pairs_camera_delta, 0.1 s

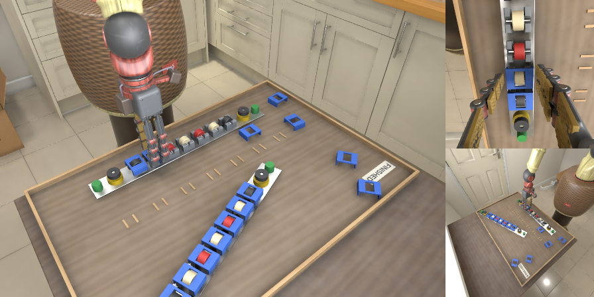R -163 2 816, 2 73 68, 61 53 -59, 53. Base. Camera 599, -2 -74 -67

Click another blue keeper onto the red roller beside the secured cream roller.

position x=+1 y=-2 z=-2 rotation rx=+0.1 ry=+0.0 rz=+0.0 | base forward=+0 left=+0 turn_left=+0.0
